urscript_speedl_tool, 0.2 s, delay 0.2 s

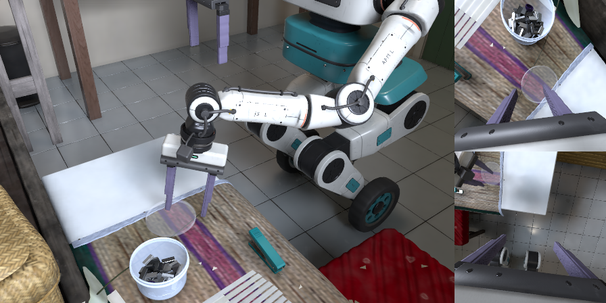R -50 395 990, 0 100 0, -55 0 84, 128. L -90 627 658, -17 98 -5, -98 -17 9, 68. Camera 662, 0 59 81, 100 0 0

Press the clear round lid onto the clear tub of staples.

speedl(in_tool([0.000, 0.000, 0.000, 0.00, 0.00, 0.00]), a=5) # right
rq_move(0) # right
speedl(in_tool([0.017, 0.034, -0.007, -0.12, 0.47, 0.77]), a=5) # left
rq_move(1) # left
